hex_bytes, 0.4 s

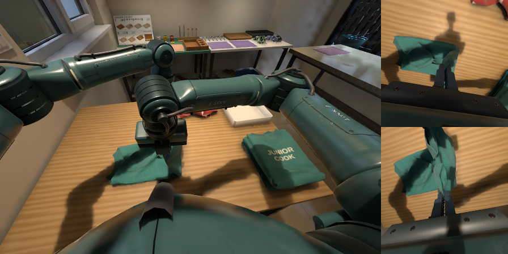R -73 335 230, -8 98 20, 99 6 12, 4. L -89 335 379, -4 100 -7, 99 5 11, 4. Base. Head -10 46. Camera 1312, 0 72 69, 100 0 0

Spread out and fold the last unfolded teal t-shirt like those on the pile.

8037FC800800800800FD6800800800800800800FE58009AA802800800
